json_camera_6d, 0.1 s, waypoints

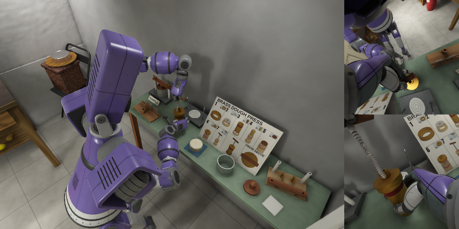R 47 34 1310, -12 -22 97, 99 -11 10, 54, tips 15 12 124, 24 81 125, 6 81 125, -10 43 56. L 38 -107 1172, 21 41 89, 53 -81 25, 11, tips 16 -34 125, 23 -60 125, 7 -60 125, -10 -43 56. Base. Camera 1854, -1 -70 -71
{"right": {"position": [0.047, 0.034, 1.310], "rotation": [-0.089, -0.970, -0.227, 0.988, -0.114, 0.101], "gripper": 0.054, "thumb": [0.015, 0.012, 0.124], "index": [0.024, 0.081, 0.125], "middle": [0.006, 0.081, 0.125], "ring": [-0.010, 0.043, 0.056]}, "left": {"position": [0.038, -0.107, 1.172], "rotation": [-0.821, -0.422, 0.385, 0.533, -0.808, 0.251], "gripper": 0.011, "thumb": [0.016, -0.034, 0.125], "index": [0.023, -0.060, 0.125], "middle": [0.007, -0.060, 0.125], "ring": [-0.010, -0.043, 0.056]}, "base": [0.000, 0.000, 0.000]}

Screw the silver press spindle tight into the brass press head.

{"right": {"position": [0.047, 0.034, 1.310], "rotation": [-0.096, -0.969, -0.228, 0.986, -0.124, 0.110], "gripper": 0.040, "thumb": [0.016, 0.051, 0.113], "index": [0.022, 0.062, 0.122], "middle": [0.006, 0.063, 0.121], "ring": [-0.010, 0.042, 0.057]}, "left": {"position": [0.038, -0.112, 1.167], "rotation": [-0.828, -0.412, 0.380, 0.522, -0.814, 0.255], "gripper": 0.000, "thumb": [0.019, -0.059, 0.115], "index": [0.021, -0.046, 0.120], "middle": [0.006, -0.050, 0.120], "ring": [-0.010, -0.043, 0.056]}, "base": [0.000, 0.000, 0.000]}
